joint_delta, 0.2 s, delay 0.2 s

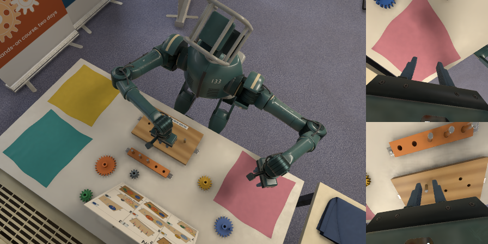R joints 101 17 -90 91 -79 93 75, 446 -14 902, 0 1 -100, 0 -100 -1, 28. L joints 115 80 -94 104 -80 109 -29, 381 427 955, 1 -1 -100, -81 -58 0, 50. Torso joints 257. Base. Camera 763 208 1955, -39 -17 -90, -51 86 6

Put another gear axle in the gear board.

R485483491334480510350500
